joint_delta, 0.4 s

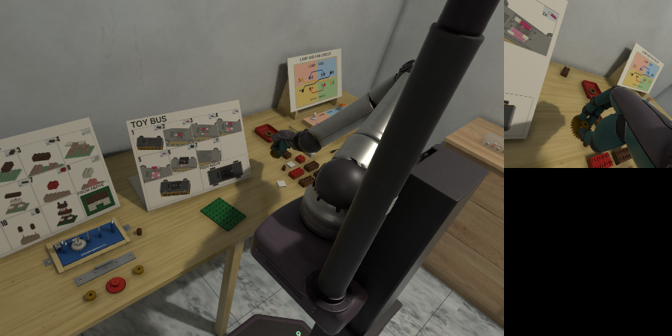R joints 79 63 42 116 1 -35 -38, 481 -290 886, 31 -3 -95, 80 -53 27, 8, tips 14 34 124, 25 58 125, 6 58 125, -10 42 56, -22 42 51. Torso joints 755. Base. Camera -187 561 1621, 53 -58 -61, -65 -75 14

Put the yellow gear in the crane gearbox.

R517578586666605050641492t503514495i497492497m499494497r499500500l500500500 B500500500
